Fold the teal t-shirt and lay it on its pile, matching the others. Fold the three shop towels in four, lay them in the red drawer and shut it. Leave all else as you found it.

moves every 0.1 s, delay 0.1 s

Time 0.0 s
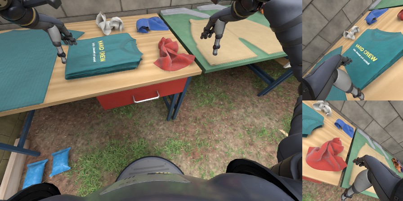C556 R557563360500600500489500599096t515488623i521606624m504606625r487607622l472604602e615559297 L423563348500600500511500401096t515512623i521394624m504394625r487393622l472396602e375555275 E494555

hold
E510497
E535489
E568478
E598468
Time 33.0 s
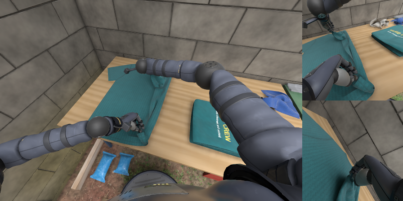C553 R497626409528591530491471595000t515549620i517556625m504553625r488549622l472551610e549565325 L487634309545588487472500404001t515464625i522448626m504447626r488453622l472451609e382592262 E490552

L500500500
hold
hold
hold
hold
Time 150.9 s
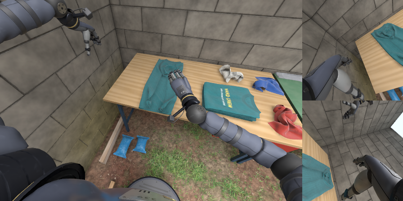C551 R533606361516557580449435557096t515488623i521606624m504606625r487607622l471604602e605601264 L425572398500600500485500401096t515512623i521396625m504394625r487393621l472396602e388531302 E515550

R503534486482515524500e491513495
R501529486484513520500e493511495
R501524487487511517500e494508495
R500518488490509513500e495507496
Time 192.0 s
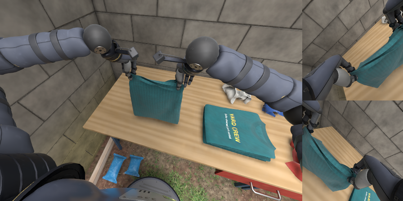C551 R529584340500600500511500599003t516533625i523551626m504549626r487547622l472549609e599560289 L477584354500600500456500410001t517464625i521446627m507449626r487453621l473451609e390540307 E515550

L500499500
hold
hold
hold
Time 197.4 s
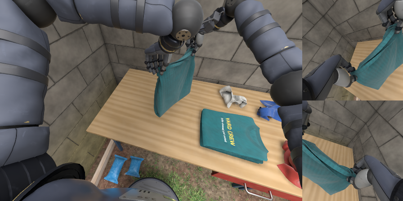C551 R547570382499600500428499570003t518533625i523551626m504549626r487547622l472549609e586549296 L509569345500600500547500412001t515464624i521447626m507448627r487453621l473451609e440511320 E515550

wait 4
B500500497
B501500491
B501500483
B501500476
R503499499 B502500469
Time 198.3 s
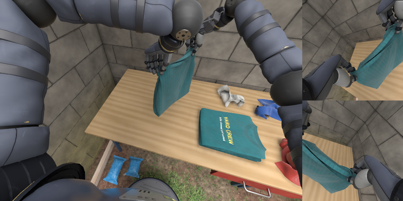C551 R547570382500600500428500570003t518533625i523551626m504549626r487547622l472549609e587549296 L509569345500600500547500412001t515464624i521447626m507448627r487453621l473451609e441511320 E515550

B502500463
B502500458
L501500499 B503500452
B503500447
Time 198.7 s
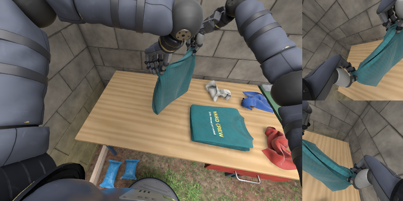C551 R547570382499600500428499570003t518533625i523551626m504549626r487547622l472549609e586549296 L509569345500600500547500412001t515464624i521447626m507448627r487453621l473451609e440511319 E515550

B503500442
R502500499 B504500437
L501499499 B504500432
Rt502536484 B504500428
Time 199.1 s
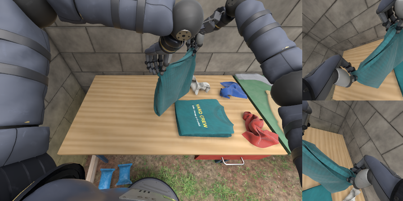C551 R547570382500600500428499570003t517533625i523551626m504549626r487547622l472549609e587549296 L509570345500600500547500412001t515464625i521447626m507448627r487453621l473451609e441511320 E515550

B504500426
B504500423
R500499499 B505500420
B505500418
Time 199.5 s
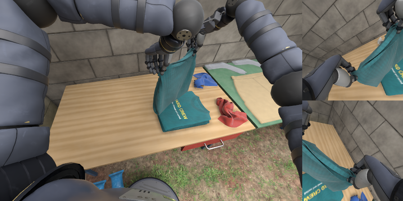C551 R547570382499600500428499570003t516533625i523551626m504549626r487547622l472549609e587549295 L509570345500600500547500412001t516463625i521446626m507448627r487453621l473451609e441511319 E515550

B505500417
R501499499 L501499499 B505500416
B505500416
B504500417
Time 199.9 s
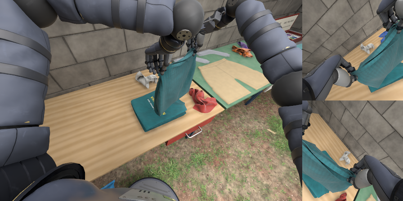C551 R547570382499600500428499570003t516533625i523551626m504549626r487547622l472549609e587549295 L509570345500600500547500412001t516463625i521446627m507448627r487453621l473451609e441511319 E515550

B504500418
B505500419
B505500421
B505500424
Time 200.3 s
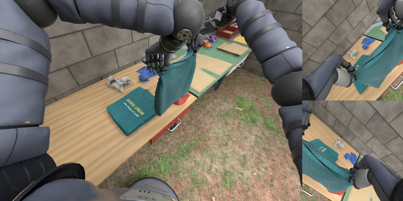C551 R547569382499600500428499570003t515533625i523551626m504549626r487547622l472549609e587549296 L509569345500600500547500412001t517463625i521446627m507449626r487453621l473451609e441511320 E515550

B504500427
R499499499 B504500431
R499499499500500499500 B504500436
B504500440
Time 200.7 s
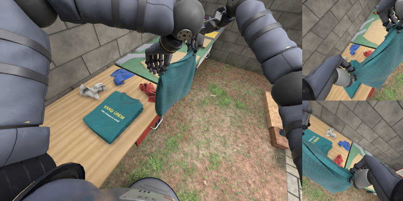C551 R547570382499600500428499570003t514533625i523551626m504550626r487547622l472549609e586549295 L509569345500600500547500412001t517463625i521446627m507449626r487453621l473451609e441511319 E515550

L498500500 B503500445
R499499500 B503500451
B503500457
B502500462
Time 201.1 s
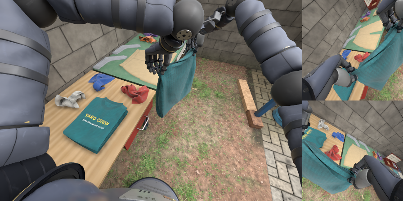C551 R547570382500600500428500569003t514533625i523551626m504550626r487547622l472549609e586549296 L509569345500600500547500412000t518463625i521446627m507449626r487453621l473451609e441511319 E515550

B502500468
B502500475
R498500500 B501500482
R497500501 L497500500 B501500489
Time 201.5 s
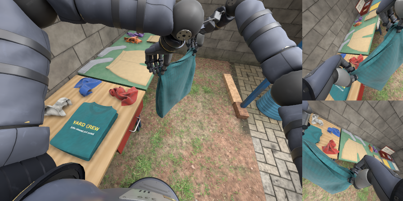C551 R547569382500600500428500569003t514533625i523551626m504550626r487547622l472549609e586549296 L509569345500600500547500412000t518463624i521446627m506449626r487453621l473451609e440511320 E515550

hold
B503500500
B509500500
B517500500
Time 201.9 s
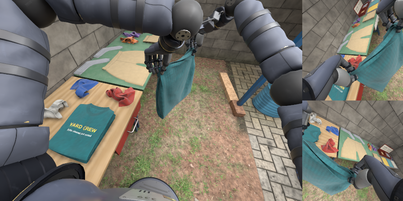C551 R547569382500600500428500569003t514533625i523551626m504550626r487547622l472549609e586549296 L508569345500600500547500412000t518463624i521446627m506449626r487453621l473451609e440512320 E515550

B524500499
B530500499
L501501503 B536500498
B542500498
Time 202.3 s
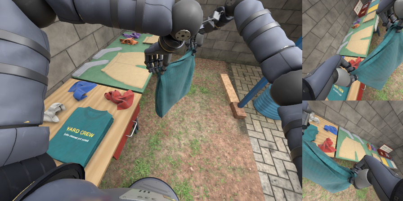C550 R547569382500600501428500569003t514533625i523551626m504550626r487547622l472549609e586549296 L508569345500600500547500412000t518463624i521446627m506449626r487453621l473451609e440512320 E515550

B547500499
B552500499
B556500499
B560500499
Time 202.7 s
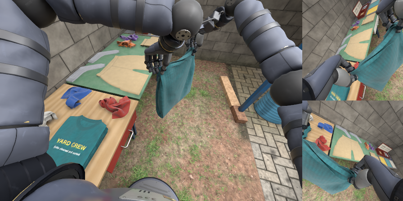C550 R547569382500600501428500569003t514533625i523551626m504550626r487547622l472549609e586549297 L509569345500600500547500412000t518463624i521446627m506449626r487453621l473451609e440512320 E515550

B563500500
B564500500
B565500499
B566500499
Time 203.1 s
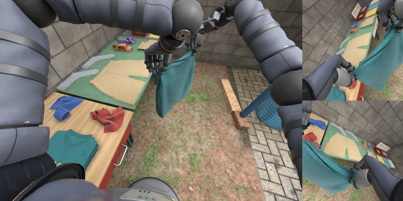C551 R547570382500600500428500569003t514533625i523551626m504550626r487547622l472549609e586549296 L509569345500600500547500412000t518463624i521446627m506449626r487453621l473451609e440512320 E515550

B566500500
B564500500
B562500499
B559500499
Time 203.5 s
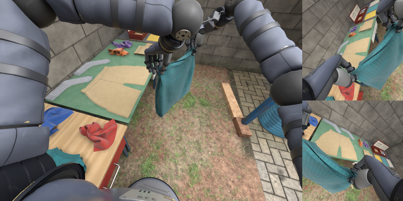C551 R547570382500600500428500569003t514533625i523551626m504550626r487547622l472549609e586548296 L509570345500600500547500412000t518463624i521446627m506449626r487453621l473451609e440511319 E515550

B556500500
B552500500
B547500500
B542500500
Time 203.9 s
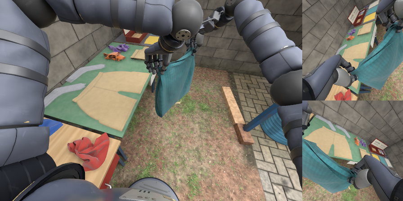C551 R547570382500600500428500569003t514533625i523551626m504550626r487547622l472549609e586548296 L509570345500600500547500412000t518463624i521446627m506449626r487453621l473451609e440511319 E515550

B536500500
B530500500
B523500500
B516500500
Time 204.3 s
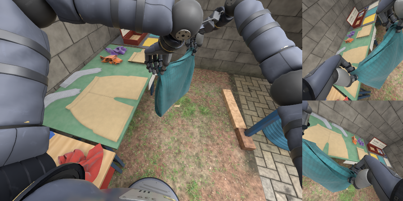C551 R547570382500600500428500569003t514533625i523551626m504550626r487547622l472549609e586548295 L508570345500600500547500412000t518463624i521446627m506449626r487453621l473451609e440511319 E515550

R500498497 B509500500
hold
B500500504
B500500510
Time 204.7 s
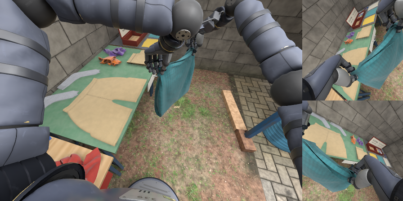C551 R547570382500600500428500569003t514533625i523551626m504550626r487547622l472549609e586548295 L509570345500600500547500412000t518463624i521446627m506449626r487453621l473451609e440511319 E515550

B500500517
B500500522
R498500502 L498500501 B501500526
B501500530
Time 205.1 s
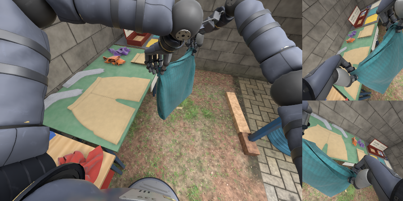C551 R547570382500600500428500569003t514533625i523551626m504550626r487547622l472549609e586549296 L508569345500600500547500412000t518463624i521446627m506449626r487453621l473451609e440512320 E515550

R499499499 B501500535
B501500540
B501500545
B501500549
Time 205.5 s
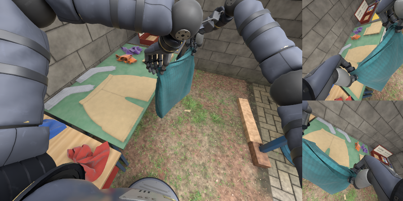C551 R546569382500600500428500569003t514533625i523551626m504550626r487547622l472549609e586549296 L508569345500600500547500412000t518463624i521446627m506449626r487453621l473451609e440511320 E515550

R498500500 B501500553
B501500557
R499499500500499500500 B501500561
B502500565
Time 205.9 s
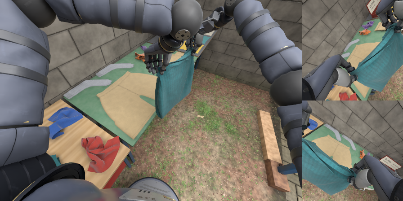C551 R546570382500600500428500570003t514533625i523551626m504550626r487547622l472549609e586549296 L508569345500600500547500412000t517463624i521446627m506449626r487453621l473451609e440511319 E515550

L498500499 B502500568
L498500500 B502500571
L499500500500499500500 B502500574
R499499499 B502500577
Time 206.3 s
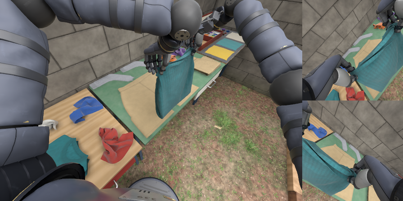C551 R546570382500600500428500569003t515533625i523551626m504550626r487547622l472549609e585548296 L508570345500600500547500412000t517463624i521446627m507449626r487453621l473451609e440512319 E515550

B501500579
R499499499 B501500580
B502500582
B502500583
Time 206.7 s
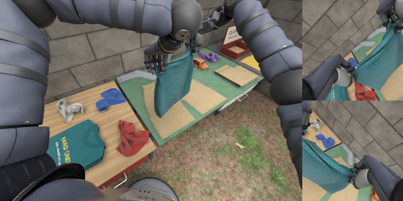C551 R546570382500600500428500569003t515533625i523551626m504550626r487547622l472549609e585548296 L508570345500600500548500412000t517463624i521446627m507449626r487453621l473451609e440512319 E515550

B502500584
L499499499 B502500585
B502500586
B502500586
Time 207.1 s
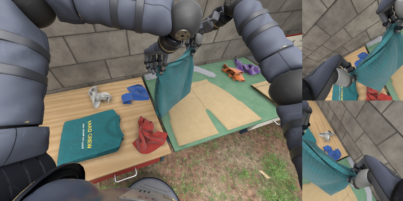C551 R546570382500600500428500569003t516533625i523551626m504550626r487547622l472549609e585548296 L508570345500600500548500412000t516463624i521446627m507449626r487453621l473451609e440512319 E515550

B502500585
B502500584
B502500582
B502500581
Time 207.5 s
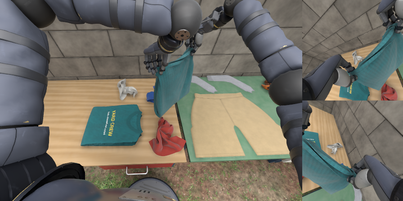C551 R546570382500600500428500569003t517533625i523551626m504549626r487547622l472549609e585548296 L508569345500600500548500412000t516463624i521446627m507449626r487453621l473451609e440512319 E515550

B502500580
B502500578
B502500575
B502500572
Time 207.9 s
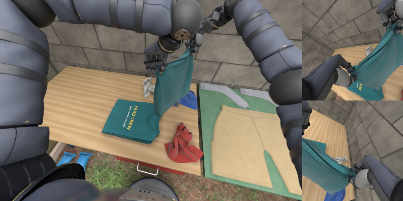C551 R546570382500600500428500569003t517533625i523551626m504549626r487547622l472549609e585548296 L508569345500600500548500412000t515463624i521446627m507449626r487453621l473451609e440512319 E515550

L501499499 B502500569
B502500566
B501500563
B501500559
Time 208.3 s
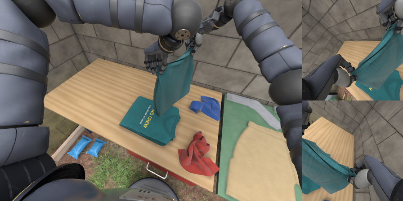C551 R546570382500600500428500569002t518533625i523551626m504549626r487547622l472549609e585548296 L508569345500600500548500412000t515462624i521446627m507448627r487453621l473451609e440511319 E515550

B501500554
R501499499 B502500550
L501500499 B502500546
R502500499 B501500542
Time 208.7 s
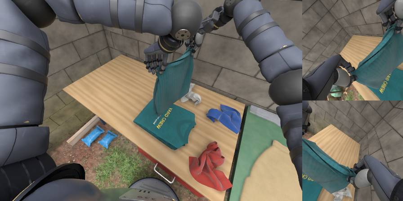C551 R546569382500600500428500569002t518533625i523551626m504549626r487547622l472549609e585548296 L508569345500600500548500412000t514462624i521446627m507448627r487453621l473451609e440512320 E515550

B500500537
B501500531
B501500526
L501499500 B501500522
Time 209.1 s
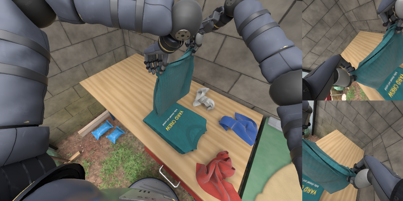C551 R546570382500600500428500569002t518533625i523551626m504548626r487547622l472549609e586549296 L508569345500600500548500412000t514462624i521446627m507448627r487453621l473451609e440512320 E515550

R502500500 B500500517
L502500500500501500500 B500500511
R501499499 B500500505
hold
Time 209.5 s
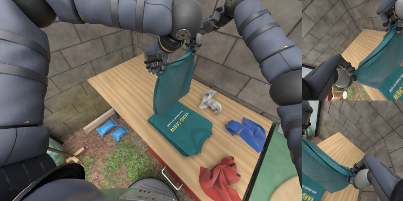C551 R547570382500600500428500569002t518533625i523551626m504548626r487547622l472549609e586549296 L509570345500600500547500412000t514462624i521446627m507448627r487453621l473451609e440512319 E515550

hold
hold
hold
L499499499
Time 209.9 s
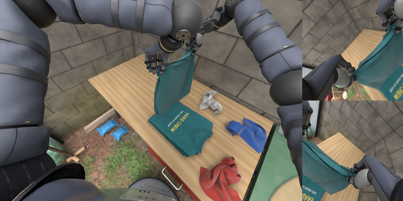C551 R547570382500600500428500569002t518533625i523551626m504548626r487547622l472549609e586549296 L509569345500600500547500412000t514462624i521446627m507448627r487453621l473451609e440512320 E515550

hold
hold
hold
E499500
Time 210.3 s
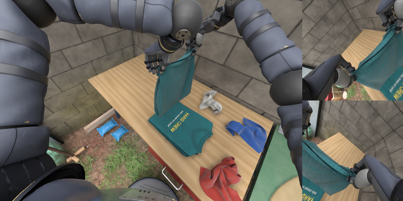C551 R547569382500600500428500569002t518533625i523551626m504548626r487547622l472549609e586549296 L509569345500600500547500412000t514462624i521446627m507448627r487453621l473451609e440512320 E515550

E487503
E463509
E437516
E425519
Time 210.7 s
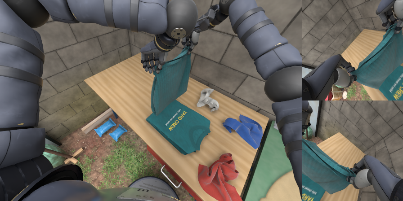C551 R538569384500600500424500565002t518533625i523551626m504548626r487547622l472549609e582548301 L502569345500600500551500414000t514462624i521446627m507448627r487453621l473451609e435511316 E512551

E436516
hold
hold
hold
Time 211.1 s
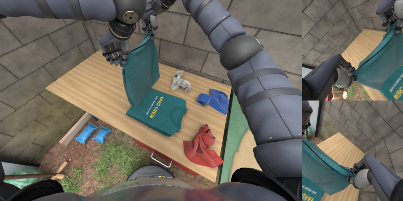C555 R494568390500600500409500542002t518533625i523551626m504548626r487547622l472549609e559547321 L470568342500600500573500432000t514462624i521446627m507448627r487453621l473451609e414510296 E496555

hold
hold
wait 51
R497502500 L497502500
R494505501 L494506501
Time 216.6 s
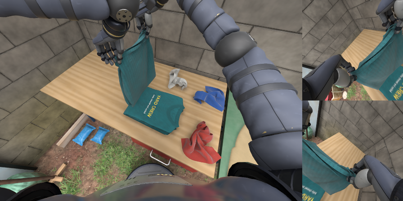C556 R491568390500600500408500540002t518533625i523551626m504548626r487547622l472549609e557547323 L468568342500600500574500433000t514462624i521446627m507448627r487453621l473451609e413510295 E495555

R491509502500501500500 L491510502
R489512503 L489512502
R489513503500501500500 L489513502
R489513502500502500500 L490513502500501500500
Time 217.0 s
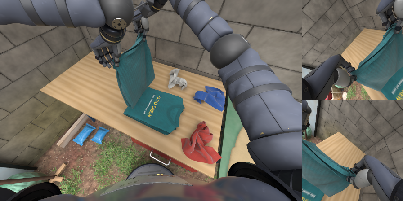C556 R487572391500600500409500541002t518533625i523551626m504548626r487547622l472549609e554548323 L464572343500600500574500433000t514462624i521446627m507448627r487453621l473451609e410512295 E495555

R490513501 L491513502
R492514502500501500500 L491514501
R493514501500501500500 L492515501
R493515501500501500500 L494515501
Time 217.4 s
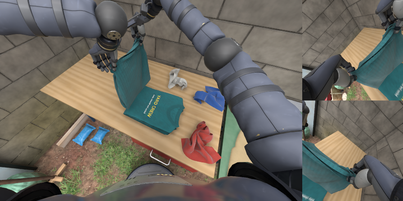C556 R483579392500600500410500543002t518533625i523551626m504548626r487547622l472549609e551551323 L460579344500600500574500432000t514462624i521446627m507448627r487453621l473451609e406516295 E495555

R494515501500502500500 L494515501
R495515501 L495515500e497505501
R496514500500501500500 L496514500e498504501
R497512500500501500500 L497512500e498505501
